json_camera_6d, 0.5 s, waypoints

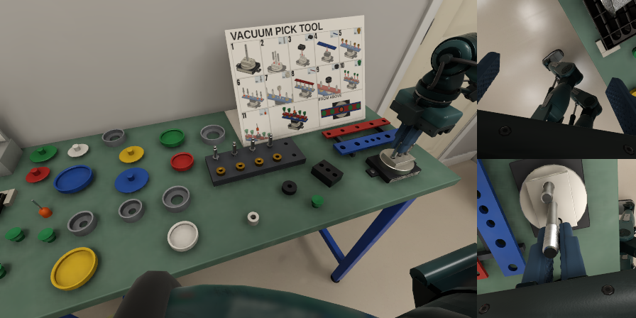R 380 -32 547, 0 70 71, 32 67 -67, 9. L -524 176 151, -1 70 71, 46 -63 63, 110. Base. Head -18 45. Camera 448, 0 -71 -71
{"right": {"position": [0.380, -0.032, 0.547], "rotation": [0.949, -0.227, 0.221, 0.317, 0.673, -0.669], "gripper": 0.009}, "left": {"position": [-0.524, 0.176, 0.151], "rotation": [-0.888, -0.333, 0.318, 0.460, -0.630, 0.626], "gripper": 0.110}, "base": [0.000, 0.000, 0.000], "head": [-0.315, 0.787]}

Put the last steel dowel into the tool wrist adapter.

{"right": {"position": [0.380, -0.025, 0.553], "rotation": [0.949, -0.227, 0.221, 0.317, 0.673, -0.669], "gripper": 0.000}, "left": {"position": [-0.524, 0.176, 0.151], "rotation": [-0.888, -0.333, 0.318, 0.460, -0.630, 0.626], "gripper": 0.110}, "base": [0.000, 0.000, 0.000], "head": [-0.313, 0.787]}
